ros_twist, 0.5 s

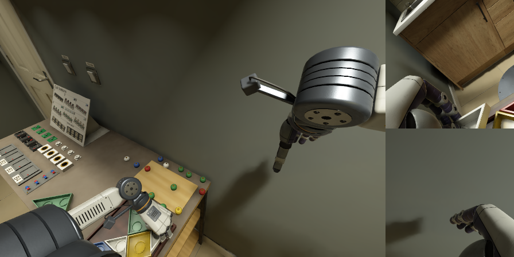R 469 5 467, 0 0 -100, 100 -9 0, 96, tips 15 -12 123, 21 106 124, 4 106 125, -13 107 122, -28 104 102. L 270 263 69, 0 -9 -100, 0 100 -9, 0, tips 14 -41 123, 24 -52 125, 5 -53 125, -10 -43 56, -20 -38 54. Base. Camera 124 45 750, 67 40 -62, 51 -86 0

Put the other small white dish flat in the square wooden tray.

right_twist: {linear: {x: 0.000, y: 0.000, z: 0.000}, angular: {x: 0.00, y: 0.00, z: 0.00}}
right_gripper: {position: 0.096}
right_thumb: {thumb_x: 0.000, thumb_y: 0.000, thumb_z: 0.000}
right_index: {index_x: 0.000, index_y: 0.000, index_z: 0.000}
right_middle: {middle_x: 0.000, middle_y: 0.000, middle_z: 0.000}
right_ring: {ring_x: 0.000, ring_y: 0.000, ring_z: 0.000}
right_little: {little_x: 0.000, little_y: 0.000, little_z: 0.000}
left_twist: {linear: {x: -0.002, y: 0.006, z: -0.036}, angular: {x: -0.01, y: 0.00, z: 0.02}}
left_gripper: {position: 0.000}
left_thumb: {thumb_x: 0.000, thumb_y: 0.000, thumb_z: 0.000}
left_index: {index_x: 0.000, index_y: 0.000, index_z: 0.000}
left_middle: {middle_x: 0.000, middle_y: 0.000, middle_z: 0.000}
left_ring: {ring_x: 0.000, ring_y: 0.000, ring_z: 0.000}
left_little: {little_x: 0.000, little_y: 0.000, little_z: 0.000}
cmd_vel: {linear: {x: 0.000, y: 0.000}, angular: {z: 0.000}}
